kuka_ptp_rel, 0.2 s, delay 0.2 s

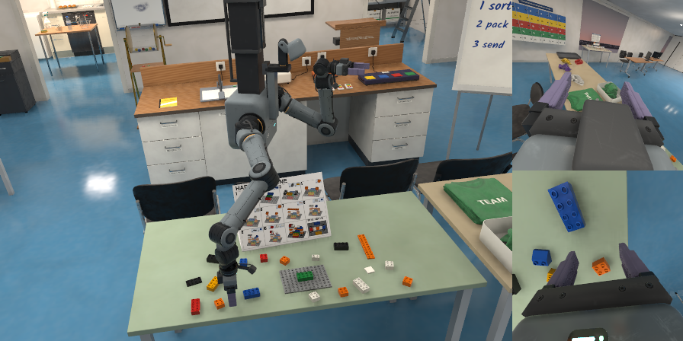R joints 84 56 118 61 68 8 -52, 125 -799 810, 0 0 -100, 38 -93 0, 75. L joints 57 2 -18 132 5 -96 13, 518 127 1422, 99 -15 2, -15 -99 3, 94. Torso joints 386. Base. Camera 605 -1863 2014, -27 82 -50, 96 28 -6

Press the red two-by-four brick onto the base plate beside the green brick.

R: PTP_REL {A1 0.02, A2 0.02, A3 -0.01, A4 -0.06, A5 0.00, A6 0.03, A7 0.04}
SET_base({forward -41.3, left -18.0, turn_left 0.00})
